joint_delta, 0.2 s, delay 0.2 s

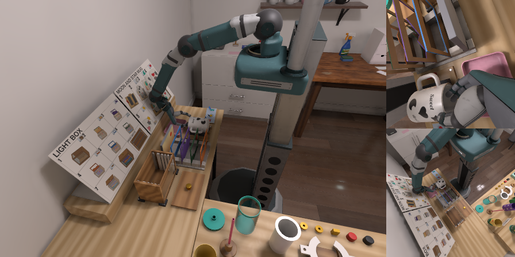R joints -6 100 50 73 -30, 416 34 89, -89 -40 -24, 7 41 -91, 35, tips 15 21 124, 21 72 126, 4 71 125. Torso joints 936. Base. Camera 39 922 849, 28 -71 -65, -94 -33 -5

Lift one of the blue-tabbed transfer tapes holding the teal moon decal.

R496291775312501499t500501501i500500500m500500500 B500500500
